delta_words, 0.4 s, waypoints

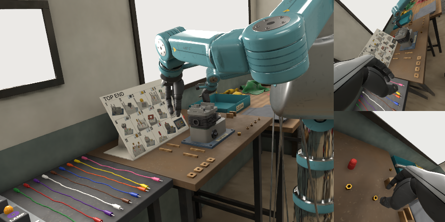R 178 421 1521, 0 100 0, -13 0 99, 15, tips 15 25 124, 15 68 126, 6 43 75. L 5 222 812, 0 100 0, 21 0 -98, 18, tips 15 -30 124, 21 -63 126, 4 -63 126. Base. Camera 498, -3 26 96, 99 10 0

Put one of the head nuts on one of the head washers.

R left 2 down 61 near 1 cw 2 close 1t500500500i500500500m500500499 L right 0 open 1t500500500i500500500m500499500
